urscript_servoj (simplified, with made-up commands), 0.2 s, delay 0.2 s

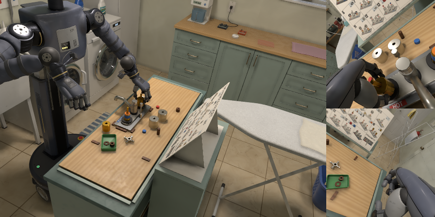R joints 63 68 -47 121 -115 83 -139, 508 -294 1124, 0 0 -100, 100 9 0, 21, tips 16 22 107, 17 71 108, 6 44 74, -10 40 66, -22 38 59. L joints 27 31 -42 120 11 -98 58, 496 158 935, 0 0 -100, -98 -21 0, 37, tips 15 -20 124, 24 -72 126, 6 -72 125, -10 -40 66, -22 -39 59. Torso joints 762. Base. Camera 1193 -857 1774, -39 72 -58, 83 55 12
right: servoj([1.0968, 1.1821, -0.8159, 2.1069, -2.0004, 1.4428, -2.4195])
right: rq_move(200)
right: set_thumb([0.016, 0.022, 0.107])
right: set_index([0.017, 0.071, 0.108])
right: set_middle([0.006, 0.044, 0.074])
right: set_ring([-0.010, 0.040, 0.066])
right: set_little([-0.022, 0.038, 0.059])
left: servoj([0.4763, 0.5324, -0.7246, 2.1013, 0.1879, -1.7036, 1.0139])
left: rq_move(156)
left: set_thumb([0.015, -0.020, 0.124])
left: set_index([0.024, -0.072, 0.126])
left: set_middle([0.006, -0.072, 0.125])
left: set_ring([-0.010, -0.040, 0.066])
left: set_little([-0.022, -0.039, 0.059])
set_torso([0.762])
set_base([0.000, 0.000, 0.0000])

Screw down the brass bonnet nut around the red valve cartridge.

right: set_ring([-0.010, 0.040, 0.067])
right: set_little([-0.021, 0.039, 0.059])
left: servoj([0.4796, 0.5285, -0.7296, 2.0984, 0.1822, -1.7100, 1.0129])
left: rq_move(203)
left: set_thumb([0.017, -0.039, 0.120])
left: set_index([0.023, -0.063, 0.124])
left: set_middle([0.006, -0.064, 0.123])
left: set_ring([-0.010, -0.040, 0.063])
left: set_little([-0.021, -0.039, 0.056])
set_base([0.000, 0.000, -0.0002])
